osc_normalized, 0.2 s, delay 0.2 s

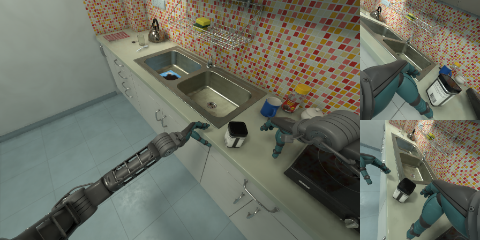R 647 -110 191, 1 0 -100, 90 43 1, 96, tips 16 -11 123, 21 104 125, 4 105 126, -13 105 122. L 649 112 83, 39 -82 -42, -90 -43 0, 96, tips 15 9 124, 21 -101 126, 4 -102 125, -13 -103 122. Camera 229 36 640, 59 31 -75, 46 -89 0

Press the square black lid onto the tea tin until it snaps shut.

[0.000, 0.000, 0.000, 0.000, 0.000, 0.000, -1.00, 0.000, 0.000, 0.000, 0.000, 0.000, 0.000, 0.000, 0.000, 0.000, 0.000, 0.000, 0.000, 0.000, -0.003, 0.003, 0.000, 0.000, 0.000, -0.99, 0.000, 0.000, 0.000, 0.000, 0.000, 0.000, 0.000, 0.000, 0.000, 0.000, 0.000, 0.000]
